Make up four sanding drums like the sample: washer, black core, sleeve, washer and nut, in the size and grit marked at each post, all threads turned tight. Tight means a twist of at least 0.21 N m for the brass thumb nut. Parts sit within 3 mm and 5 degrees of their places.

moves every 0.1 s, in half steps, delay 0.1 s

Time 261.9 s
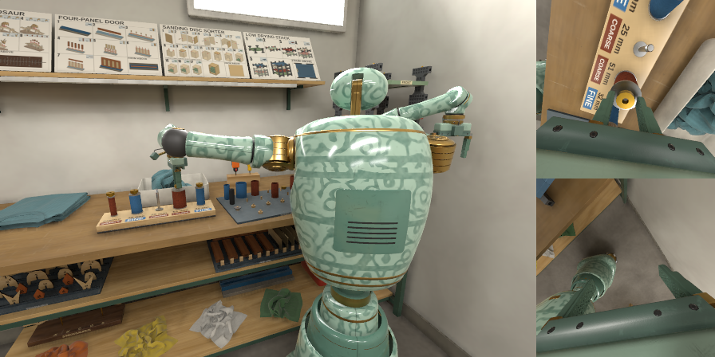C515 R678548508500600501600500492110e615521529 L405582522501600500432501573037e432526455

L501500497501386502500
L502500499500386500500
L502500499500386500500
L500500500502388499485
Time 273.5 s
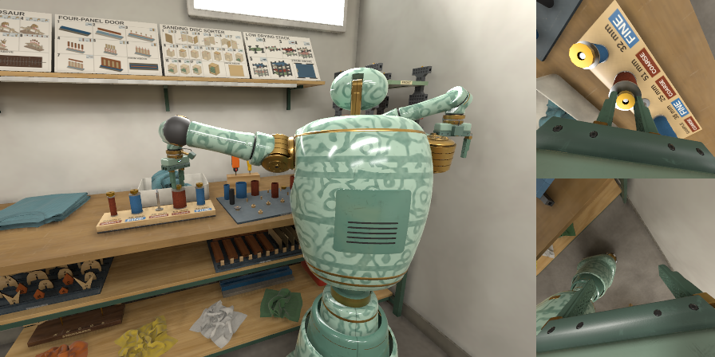C515 R678549508500600501600500492110e615521529 L405583522500600499446500416040e434517456

L500496500501464502500
L501496502503416501500
L499496503503386501500
L500498500502380499500e497510499
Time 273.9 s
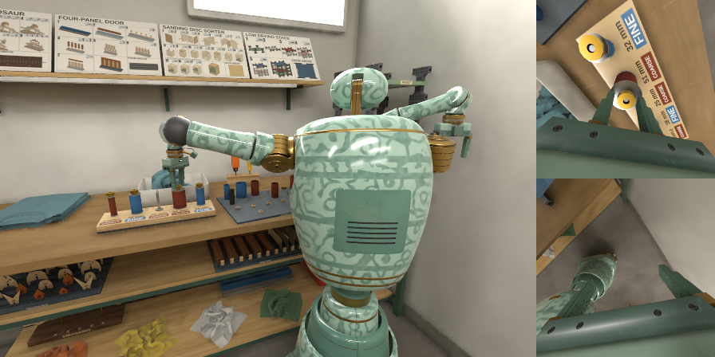C515 R678548508500600501600500492110e615521529 L405582522500600500482500402038e434517456

L500500500500380500500
L500500500500380500500
L499500498500380500500
L501500497503378501500e498514492
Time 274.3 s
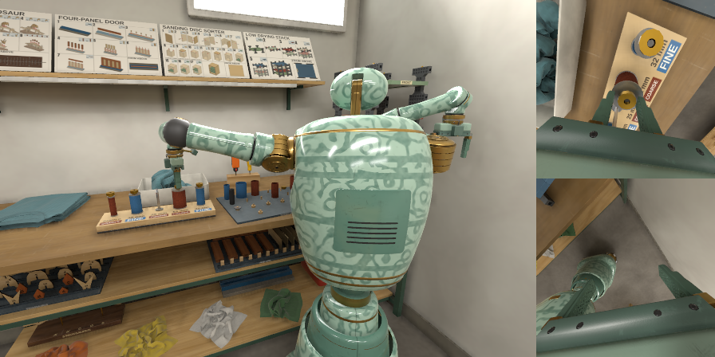C515 R678548508500600501600500492110e615521529 L405582522500600499563499423038e433519456

L501500497503378501500
L500498500503380501500
L500498500500380500500
L500500500500380500500
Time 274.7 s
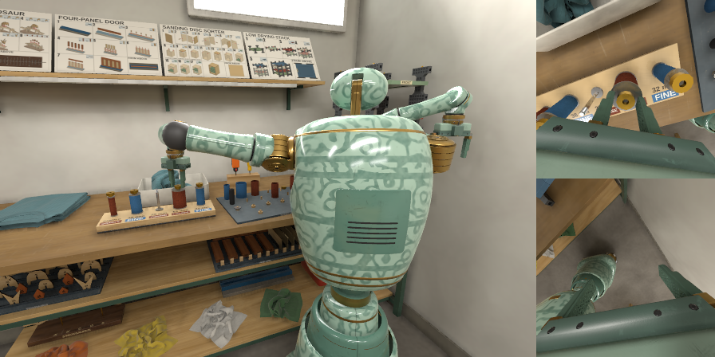C515 R678548508500600501600500492110e615521529 L405582522500600500600500499038e433521455

L500500500500378500500e498510501
L499500498500378500500
L501498497501380502500
L502500499501380502500e499510496
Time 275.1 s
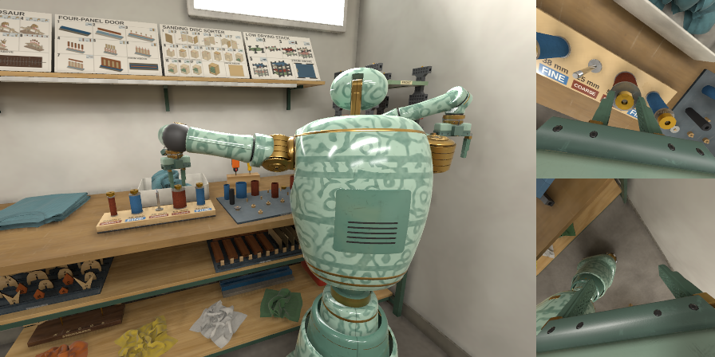C515 R678548508500600501600500492110e615521529 L405582522501600499565500576038e433522455

L502498499503380501500
L500500500502380499500
L499500498500378500500
L500500500500378500500e498512501
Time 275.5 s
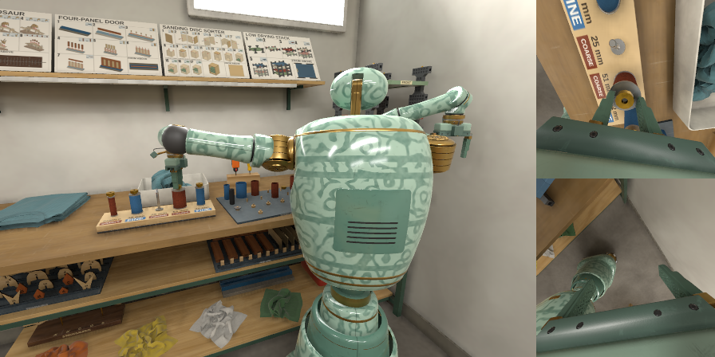C515 R678548508500600501600500492110e615521529 L405582522500600500484500599038e433524455

L500498500500380500500
L499498498500380500500
L501500497500380500500
L502500499501380502462e498512501
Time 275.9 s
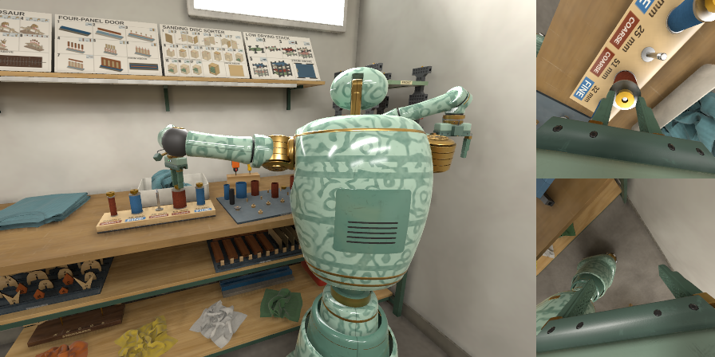C515 R678548508500600501600500492110e615521529 L405582522500600500414501551038e432526455

L500500500500414500500
L500500500502460499500
hold
L499500498500502500500
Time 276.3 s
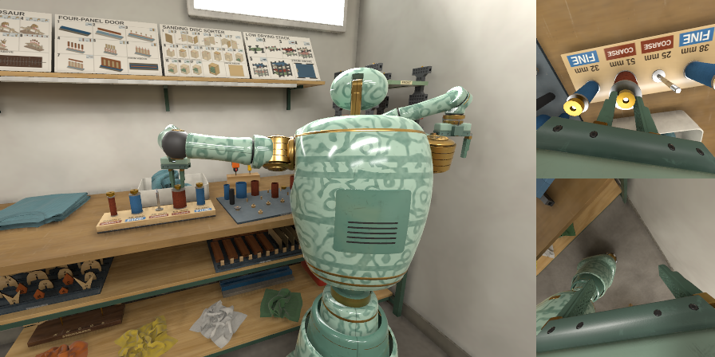C515 R678548508500600501600500492110e615521529 L405582522500600500400500503029e432527454

L499500498500534500500
L500500500500576500500
L500500500500604500500
L500500500498612501500e501496502
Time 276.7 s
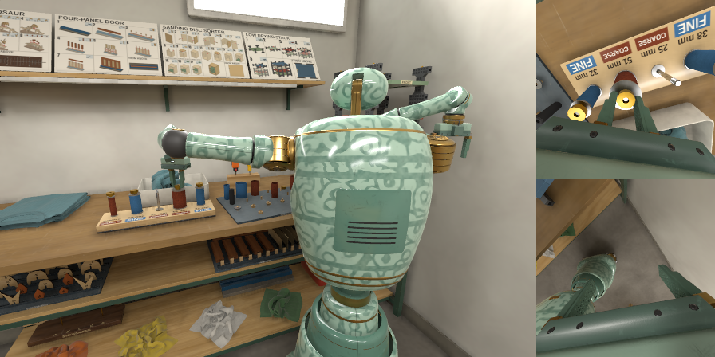C515 R678549508500600501600500492110e615521529 L405582522501600500407500538029e432526455

L497498499498614501500
L498498501500614500500
L498498501500614500500
L498498501500612500500e501494502
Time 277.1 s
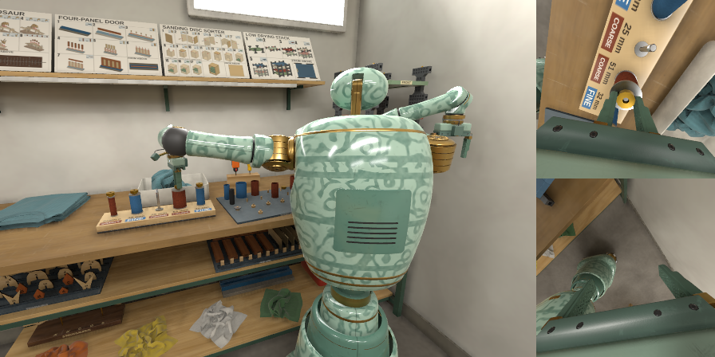C515 R678549508500600501600500492110e615521529 L406582522501600499465501593029e433524455

L496498501500614500500
L496498501500614500500
L497498503501614502500
L497498503501612502500e501496502
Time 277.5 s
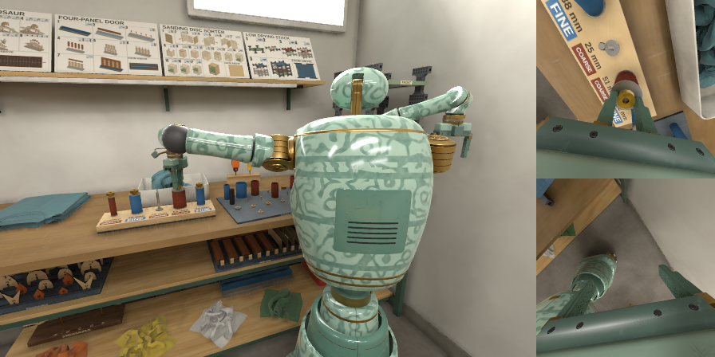C515 R678548508500600501600500492110e615521529 L406583522501600499544500590029e433522455

L497498503501614502500
L497498505500614500500
L497498505500614500500
L497498505502614499500e500498500
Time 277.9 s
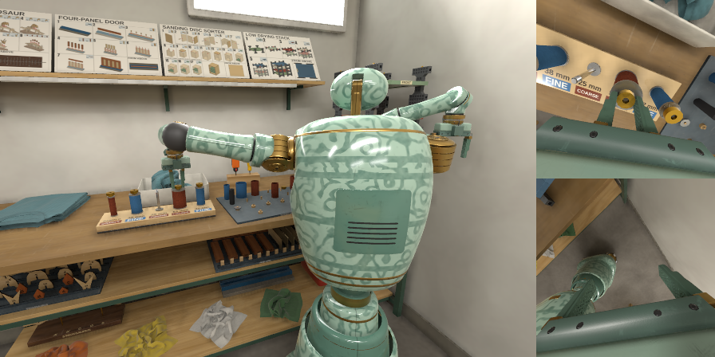C515 R678548507500600501600500492110e614521529 L405583521501600498596500529029e433520456

L499498504502614499500
L500498506502612499500
L499500498500468500500
hold
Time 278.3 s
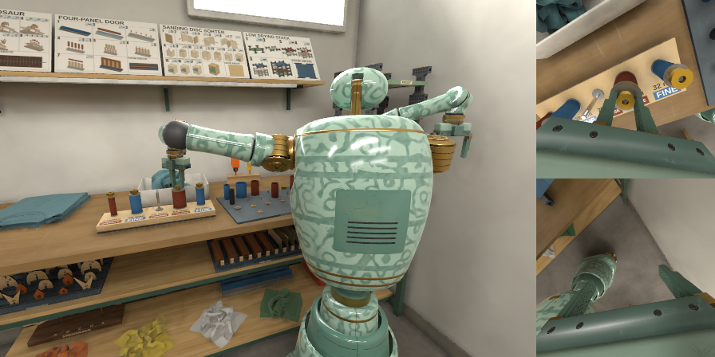C515 R678549508500600501600500492110e615521529 L405583522500600499591499458030e433520456

hold
hold
hold
L499500498500516500500
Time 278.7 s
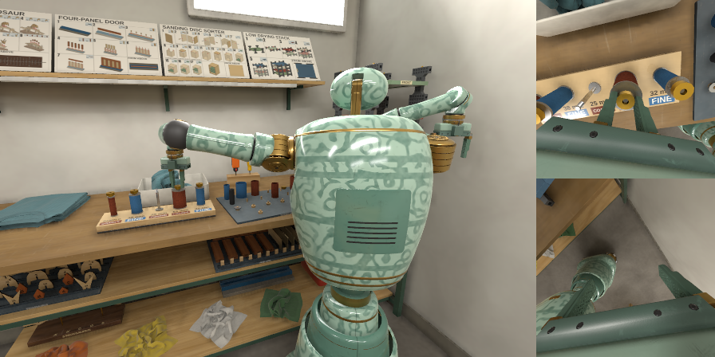C515 R678549508500600501600500492110e615521529 L405583522500600499600500493029e433520456

L499500498498532501500
L499500498498542501500e500502500
L499500498500542500500
L500500500500532500500
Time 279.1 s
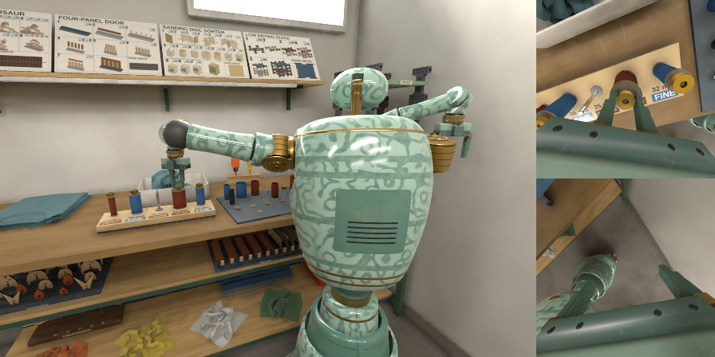C515 R678549508500600501600500492110e615521529 L405583522500600498596500472030e433520456

L499500498500522500500
L500500500500516500500
L499498498500514500500
L500498500500514500500
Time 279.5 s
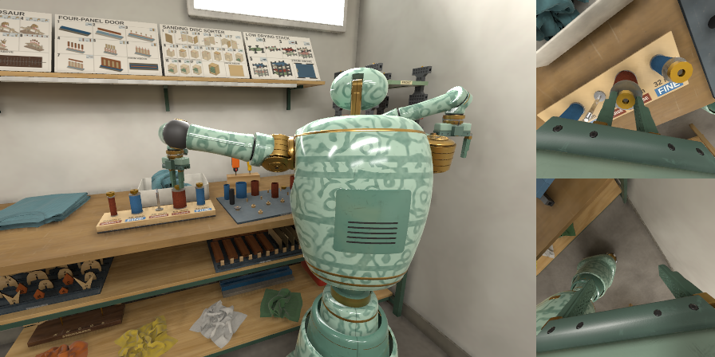C515 R678549508500600501600500492110e615521529 L405583522500600498591499458030e433519456

L500498500500518500500
L500498500500526500500
L499498498500536500500
L499500498500540500500
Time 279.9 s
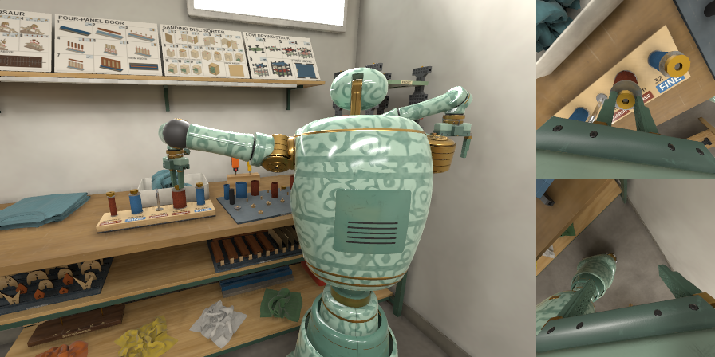C515 R678548508500600501600500492110e615521529 L405583522500600498583499445030e433519456

L500500500500538500500
L500500500500524500500
hold
hold
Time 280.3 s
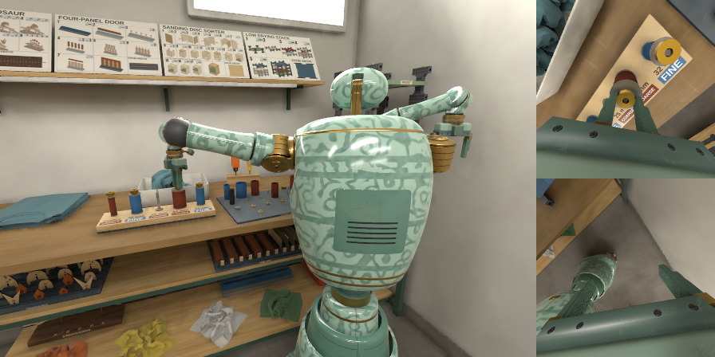C515 R678548508500600501600500492110e615521529 L405583521499600499569499428029e434518456

L502498499500516500500
L502498499500534500500e499504498
L502498499500542500500
L500498500500486500500
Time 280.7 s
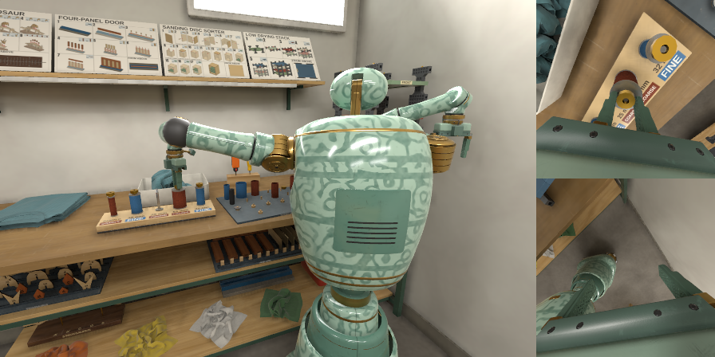C515 R678549508500600501600500492110e615521529 L405583522499600499558500418030e434519455

hold
hold
hold
hold
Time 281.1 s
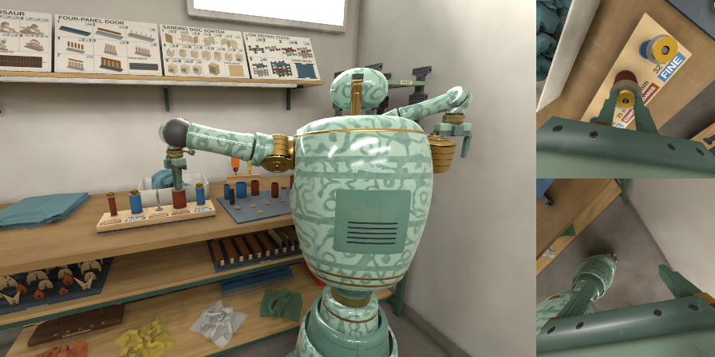C515 R678548508500600501600500492110e615521529 L405583522499600498566499425029e434519456

L500500500500516500500
L500500500500534500500
L499500498500542500500
L499498498500540500500
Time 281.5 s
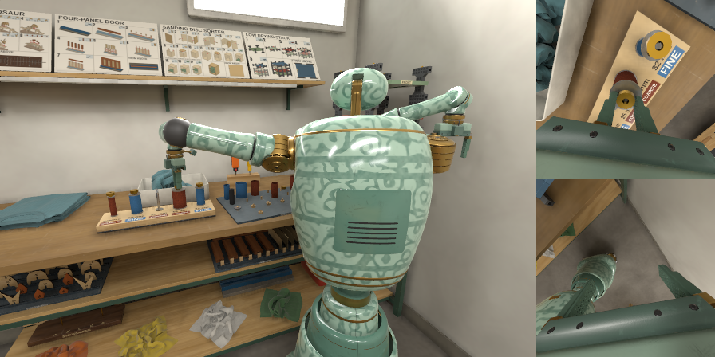C515 R678548508500600501600500492110e615521529 L405583522499600499551499414029e434518456

L499498498500530500500
L499498498500520500500
L500500500500516500500
L502500499500516500500
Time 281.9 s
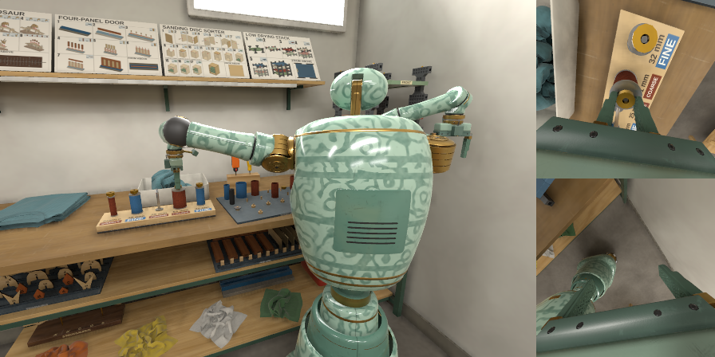C515 R678548508500600501600500492110e615521529 L405583522499600499536499407030e434517456

L502498499499516498500
L501498497499514498500
L499500498498514501500
L499500498498514501500
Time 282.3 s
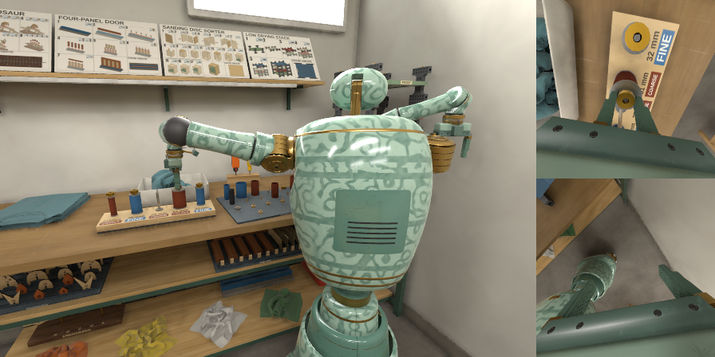C515 R678548508500600501600500492110e615521529 L405583522499600499526499403030e434517456

L502498499500514500500
L502498499500514500500
L502500499500514500500
L501500497499514498500
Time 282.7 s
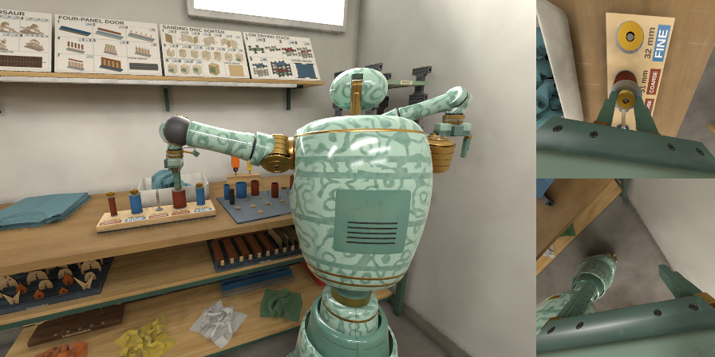C515 R678548508501600501600500492110e615521529 L405583522499600499516499401030e434517456

L499498498499510498500
hold
hold
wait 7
L499498498500500500517
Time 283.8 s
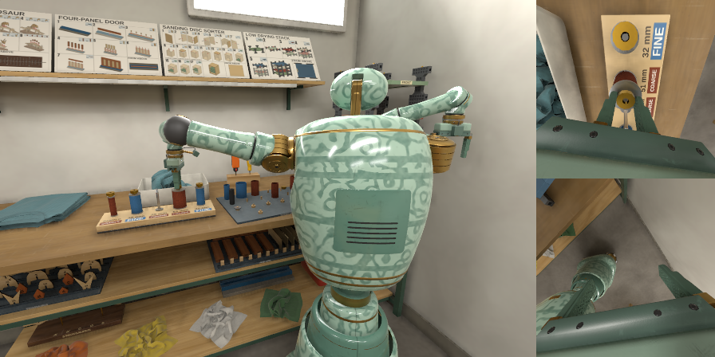C515 R678549508500600501600500492110e615521529 L405583522500600499512499401030e434517456

hold
L502500499
hold
hold
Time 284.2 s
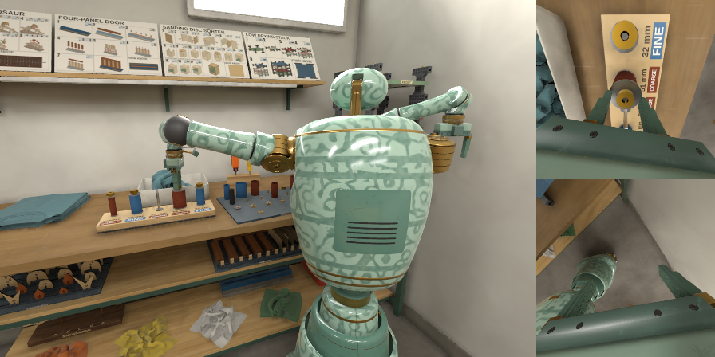C515 R678548508500600501600500492110e615521529 L405583522500600499512499401047e434517456

hold
L500498500500474500500
L500498500501430502500
L499500498503396501500
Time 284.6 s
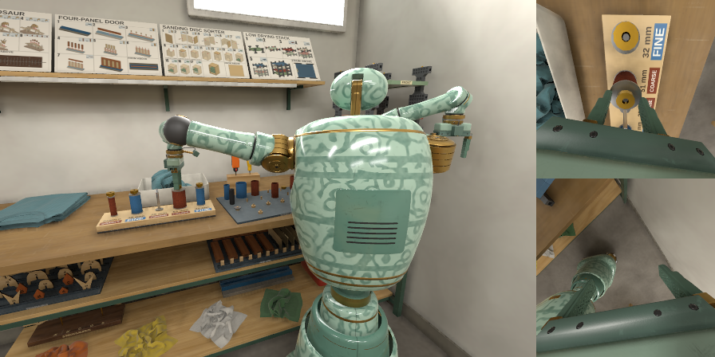C515 R678548508500600501600500492110e615521529 L405583522500600498525499403047e434517456

L499500498503384501500
L500498500503408501500
L502498499501452502500
L502498499
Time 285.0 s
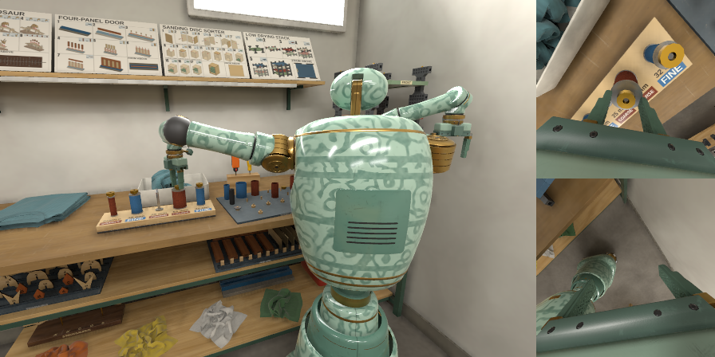C515 R678548508500600501600500492110e615521529 L405583522500600499581500442047e434517456

L500498500
hold
hold
hold
L502500499500500500460
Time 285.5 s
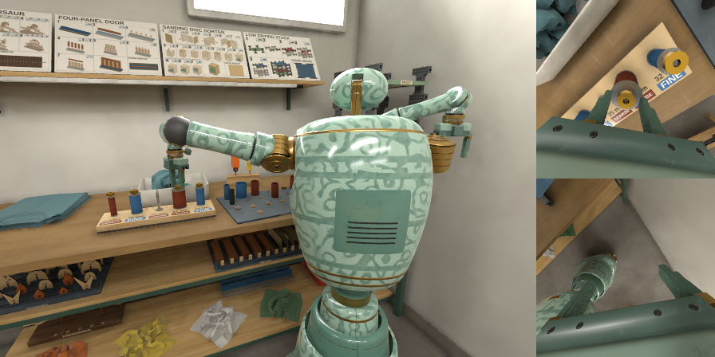C515 R678548508500600501600500492110e615521529 L405583522499600499583500444047e434517456

L500500500500500500460
L499500498500500500460
L499498498502500499490
L499498498500500500490
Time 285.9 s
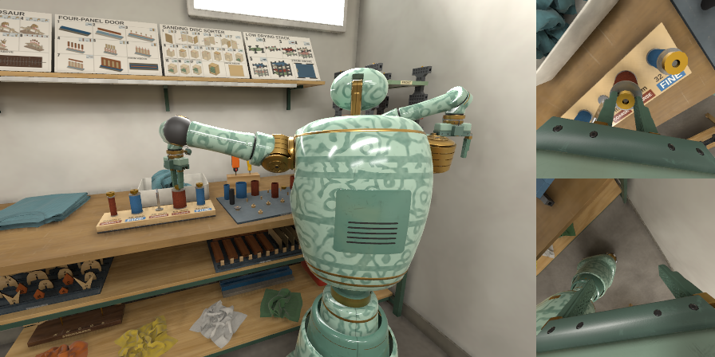C515 R678549508500600501600500492110e615521529 L405583522500600499583500444029e434517456

L499498498500500500490
hold
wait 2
L499498498500508500500
L500498500500520500500
